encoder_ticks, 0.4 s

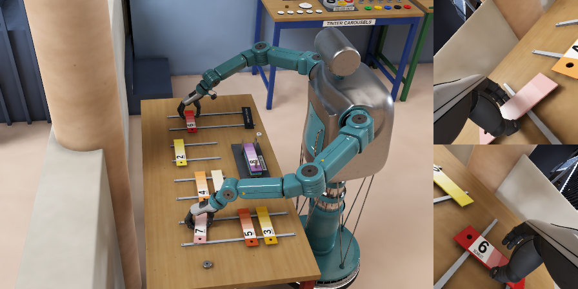R joints 89 53 -97 76 66 -43 36, 633 -363 42, 0 0 -100, 100 0 0, 51, tips 15 14 124, 21 79 125, 4 80 126. L joints 83 42 -90 61 75 -40 17, 668 329 17, 0 1 -100, -99 15 0, 40, tips 15 -19 124, 21 -73 125, 4 -74 125. Torso joints 296. Base. Camera 822 1532 1333, -13 -78 -61, -99 15 2
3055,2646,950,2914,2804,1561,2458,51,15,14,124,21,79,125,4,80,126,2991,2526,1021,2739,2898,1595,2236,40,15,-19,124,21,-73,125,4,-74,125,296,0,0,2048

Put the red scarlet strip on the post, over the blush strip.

3055,2646,950,2914,2804,1561,2458,51,15,14,124,21,79,125,4,80,126,3046,2576,988,2897,2820,1543,2386,25,16,-36,121,20,-60,123,4,-68,123,296,0,0,2048
